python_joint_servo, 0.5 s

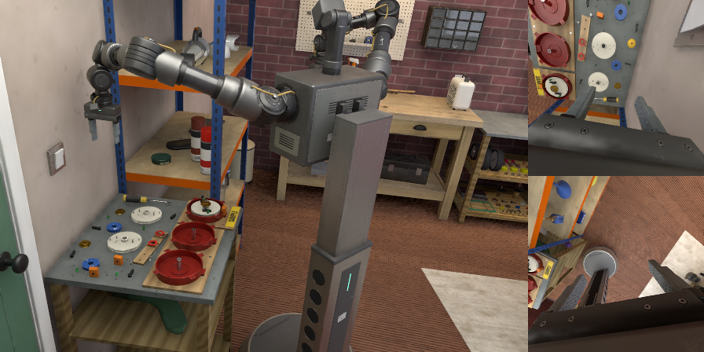R joints -29 137 39 127 -64 31 162, 411 -343 452, 0 0 -100, 0 -100 0, 110. L joints 132 56 -147 75 -76 27 -129, 491 609 373, -1 0 -100, 76 65 0, 70. Torso joints 919. Base. Camera -910 1109 949, 67 -60 -44, -63 -77 7
right.servo_j([-0.501, 2.394, 0.689, 2.208, -1.113, 0.549, 2.822])
right.gripper.move(0.110)
left.servo_j([2.308, 0.977, -2.574, 1.304, -1.335, 0.467, -2.259])
left.gripper.move(0.070)
torso.move(0.919)
base.move(0.000, 0.000, 0.000)

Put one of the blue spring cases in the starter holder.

right.servo_j([-0.502, 2.392, 0.688, 2.210, -1.113, 0.546, 2.822])
left.servo_j([2.159, 1.038, -2.465, 1.327, -1.280, 0.365, -2.232])
torso.move(0.920)
